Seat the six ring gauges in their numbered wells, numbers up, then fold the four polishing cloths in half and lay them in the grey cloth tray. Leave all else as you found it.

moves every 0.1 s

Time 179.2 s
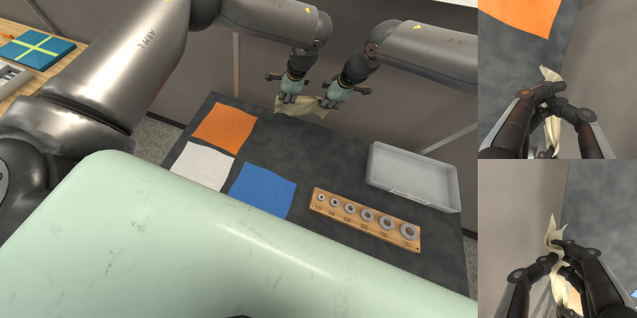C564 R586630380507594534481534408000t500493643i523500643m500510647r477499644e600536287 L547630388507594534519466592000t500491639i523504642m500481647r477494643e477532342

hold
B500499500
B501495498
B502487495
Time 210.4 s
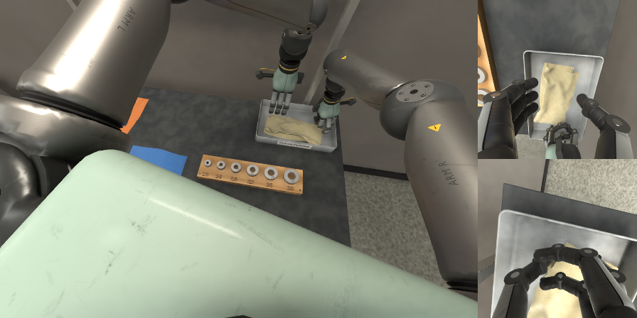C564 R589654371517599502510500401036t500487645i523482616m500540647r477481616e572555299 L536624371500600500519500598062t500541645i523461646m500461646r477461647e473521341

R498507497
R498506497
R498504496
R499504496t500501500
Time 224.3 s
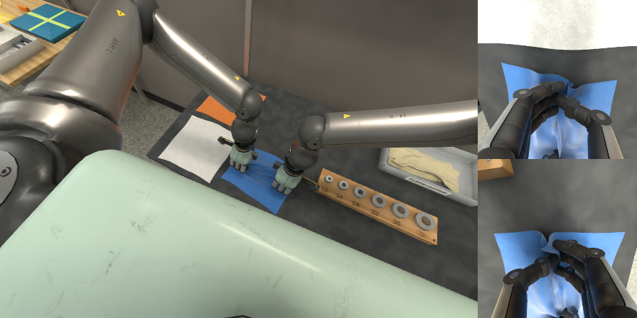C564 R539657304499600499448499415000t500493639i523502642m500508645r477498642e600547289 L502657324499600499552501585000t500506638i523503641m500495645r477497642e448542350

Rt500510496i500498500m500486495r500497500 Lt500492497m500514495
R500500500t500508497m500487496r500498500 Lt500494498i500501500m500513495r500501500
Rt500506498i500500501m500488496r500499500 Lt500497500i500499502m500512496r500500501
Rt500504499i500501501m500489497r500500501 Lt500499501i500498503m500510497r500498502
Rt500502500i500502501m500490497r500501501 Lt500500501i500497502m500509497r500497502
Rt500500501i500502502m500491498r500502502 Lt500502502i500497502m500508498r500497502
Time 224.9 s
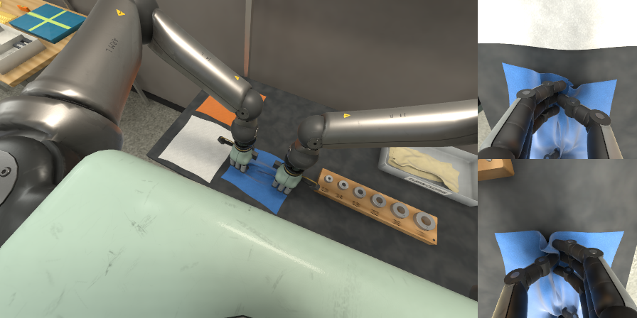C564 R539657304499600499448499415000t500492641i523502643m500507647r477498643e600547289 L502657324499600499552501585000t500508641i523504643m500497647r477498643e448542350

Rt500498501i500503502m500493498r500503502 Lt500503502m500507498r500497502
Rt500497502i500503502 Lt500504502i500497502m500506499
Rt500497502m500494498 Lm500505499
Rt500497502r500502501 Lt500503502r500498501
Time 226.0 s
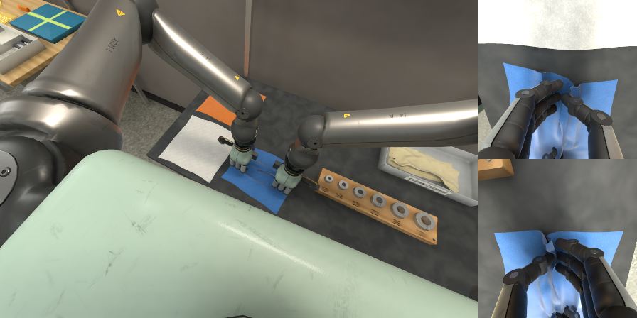C564 R539657304499600499448499415002t500486644i523507647m500505647r477502646e600547289 L502656324499600499553501585000t500515644i523500646m500498647r477493646e448542350

Rt500483501i500521501m500520500r500520501 Lt500518502i500472503m500479502r500482502
Rt500477501i500526500m500523500r500531500 Lt500525500i500469501m500468500r500469500
Rt500479500m500529500r500526500 Lt500525500i500466500m500471500r500472500
Rt500480500i500523499m500525499r500525499 Lt500522498i500471498m500475498r500474498
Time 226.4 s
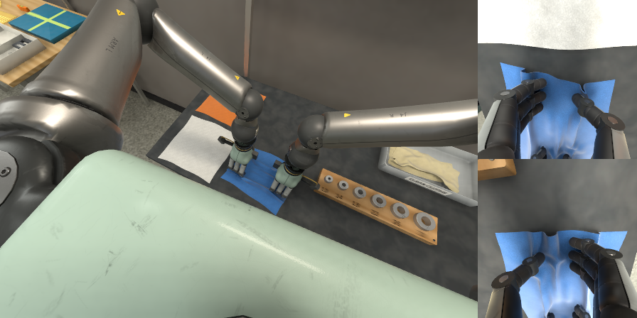C564 R539657304499600499448499415044t500468645i523530647m500529647r477530647e600547288 L502657324500600499552501585047t500536645i523470647m500471647r477467647e448542350

Rt500483499i500518499m500520498r500519498 Lt500517498i500476497m500475497r500481498
Rt500487499i500514499m500514498r500514498 Lt500513498i500482497m500479497r500487498
Rt500490499i500508499m500501500r500501500 Lt500510500i500489499m500493500
Rt500504500i500498500m500496501r500495501 Lt500502501i500497501m500502502r500498501
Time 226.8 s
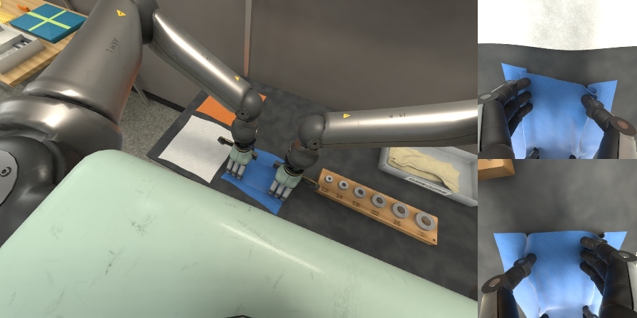C564 R539657304499600499448499415069t500456644i523544645m500543645r477543645e600547289 L502657324499600499552501585079t500548644i523450644m500451645r477452645e448542350

R500500499t500517499i500489501m500489501r500489501 Lt500487501i500509502m500511502r500508502
Rt500527496i500484500m500486500r500486500 Lt500475498i500517501m500515500r500515501
Rt500528494i500484499m500485499r500486499 Lt500468494i500520500m500519499r500518499
Rt500518495i500486498m500488498r500488498 Lt500476495i500516499m500515499r500516499
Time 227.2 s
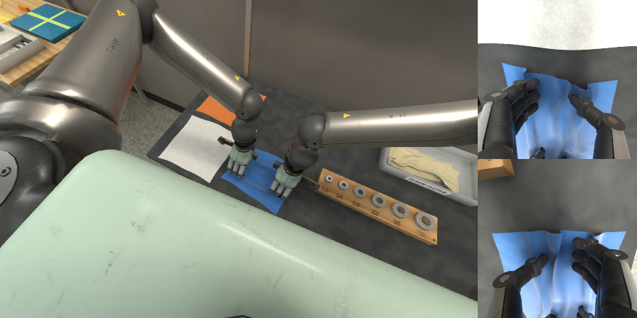C564 R539657304499600499448499415030t500481640i523530645m500529646r477529646e600547289 L502657324499600499552501585039t500524642i523466646m500467645r477465646e448542350

Rt500507499i500490499m500492499r500492499 Lt500487497i500512499m500511499r500514499
Rt500486505i500501501m500502501r500502501 Lt500497501i500509500m500507500r500509500
Rt500480506i500508503m500507502r500508502 Lt500502502
Rt500479504i500514502m500512501r500512501 Lt500504503
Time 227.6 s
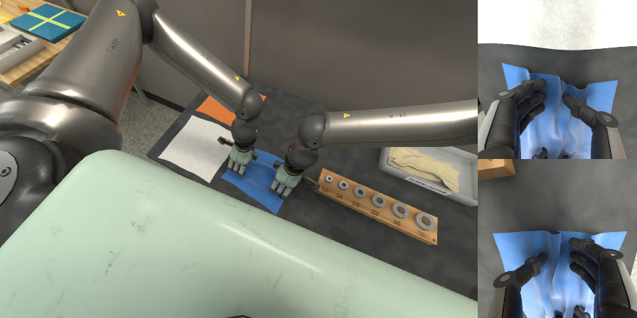C564 R539657304499600499448499415038t500473644i523527646m500529646r477529646e600547289 L501657323499600499552502585025t500518642i523475646m500476645r477474646e448542350

Rt500486502i500516502m500513501r500513501 Lm500501501
Rt500488500i500515500m500509500r500508500 Lt500503502i500501501
Rt500490500i500512500m500503500r500503500 Lt500503502r500501501
Rt500491500i500509500m500499500r500499500
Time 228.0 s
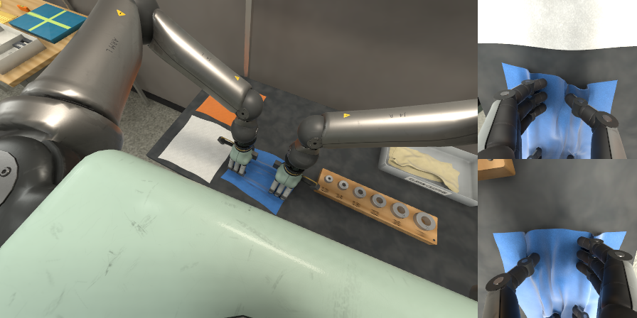C564 R539657304499600499448499415060t500461644i523540646m500539647r477538647e600547289 L502657324499600499552501585028t500522644i523475646m500476646r477475646e448542350

Rr500499500
Ri500504500
Ri500502500m500498500r500499500
Rt500498501i500501501
Ri500500501
R500499499t500499501i500499501m500498500 L500499499
R500496499i500498500m500499500 L500497499
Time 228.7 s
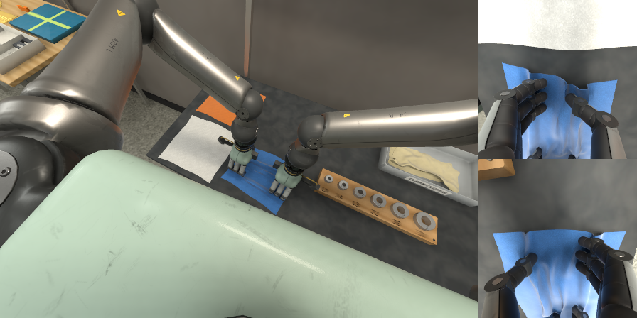C564 R539657304499600499448499415061t500458645i523541647m500537647r477537647e600547289 L502657324499600499552501585028t500522644i523475647m500476646r477476647e448542350

R500492499t500501500 L500493499t500501500
R500487499t500503500i500497500m500501500 L500488499t500503500i500501500r500501500
R502485502498500501500i500497500 L500485501499500501500t500506500i500497500m500497500r500497500
R505485506496500502500t500503500 L501485504497500503500t500509500i500494500m500493500r500494500
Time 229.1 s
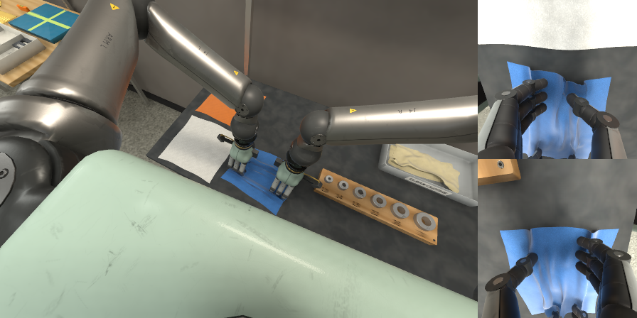C564 R539652304498600498448497415060t500459645i523539647m500537647r477537647e601544288 L502652324499600498552502585031t500525645i523476647m500476646r477476647e447539350

R507488511495500503500e506490496 L504488508495500503500t500511500i500490500m500490500r500491500
R509494514495500503500e505494497 L506492511494500503500t500512500i500489500m500489500r500489500
R510498516495500503500e503499498 L506497513494500503500t500512500i500489500m500489500r500489500
R510500515495500503500e502501499 L505502513495500503500
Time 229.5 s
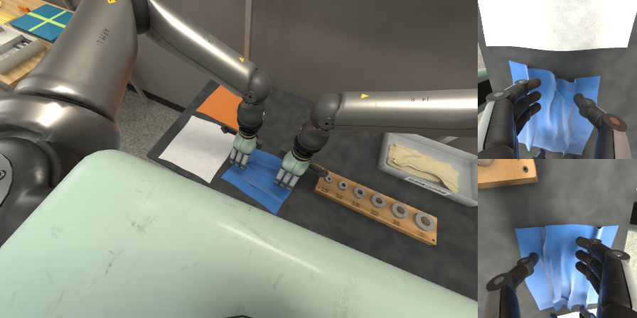C564 R543649310494599490448488415059t500461645i523538647m500537647r477537647e603542286 L504649329494599490552512585055t500537645i523464647m500464646r477464647e448537349

R508504511496500503500 L503506509496500503500
R504510506497500502500 L501510504497500502500
R501512502 L501511501
R500511499 L500509499
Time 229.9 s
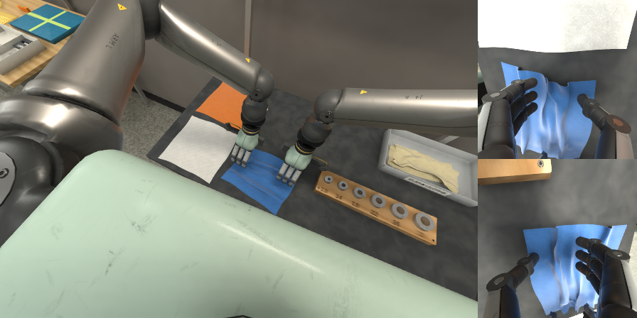C564 R545653314491598485448483416059t500461645i523538647m500537647r477537647e603544286 L505654331491598485552517584064t500542645i523460647m500460646r477460647e451540349

R500508499 L499506499
R500505499 L500504499
R500503499 L500503499
hold
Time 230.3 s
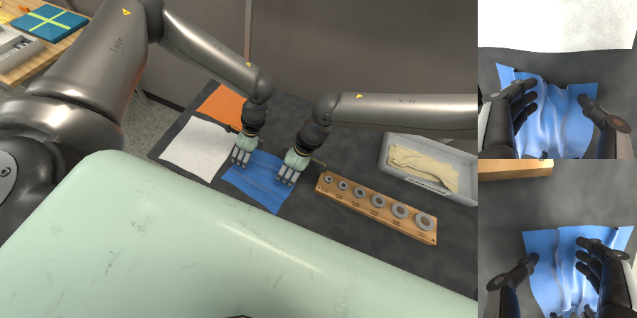C564 R545656314491599486448483416058t500461645i523538647m500537647r477537647e603546287 L505656332491599486552517584064t500542645i523460647m500460646r477460647e451541350

hold
R500501500 L501500500
R501501502 L502500502
R503501504t500499500 L504500505t500501501
R504500506 L505500508
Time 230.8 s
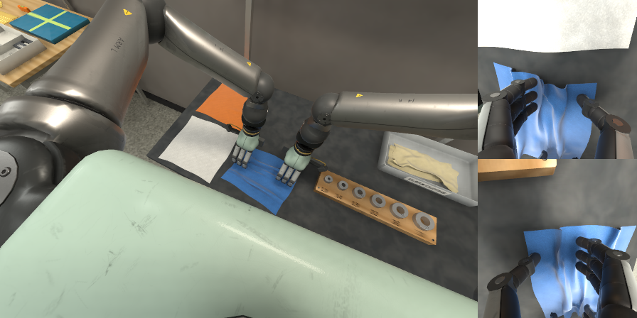C564 R546656315491599486448483416055t500464645i523538647m500537647r477537647e602546287 L506656333491599486552517584063t500540645i523460647m500460646r477460647e452541350

R505500508 L506500510500500501500
R506500510t500496500 L506500511t500504501
R506500510 L507500511
R506500510t500495500 L507500511t500506500
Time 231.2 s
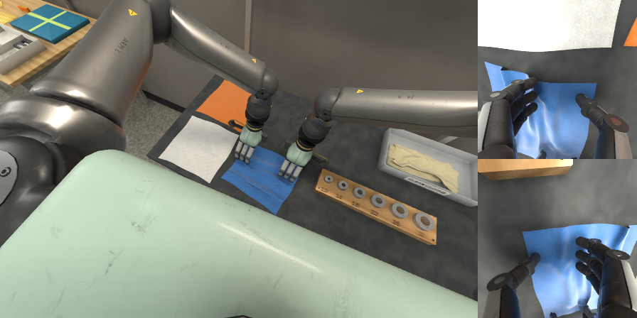C564 R548656319491599486448483416056t500463645i523538647m500537647r477537647e602546288 L508656338491599486552517584061t500539645i523460647m500460646r477460647e455541349

R506500510 L507501511t500506500
R506500510t500495500 L506501511t500507500
R506500509 L507500511
R505500509 L507500511t500507500
